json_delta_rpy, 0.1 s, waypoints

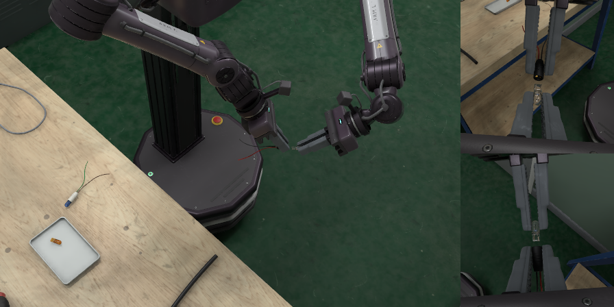R 481 -172 158, 53 28 -80, 68 -70 21, 12. L 519 -139 147, -50 -65 -56, -68 70 -21, 9. Camera 854 -784 1142, -37 42 -83, 72 69 3

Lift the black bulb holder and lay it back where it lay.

{"right": {"position": {"x": 0.2, "y": 0.5, "z": 0.7}, "rotation": {"roll": 0.0, "pitch": 0.0, "yaw": 0.2}, "grip": 0.00}, "left": {"position": {"x": -0.2, "y": 0.1, "z": 0.1}, "rotation": {"roll": 0.3, "pitch": 0.8, "yaw": 0.5}, "grip": 0.06}}
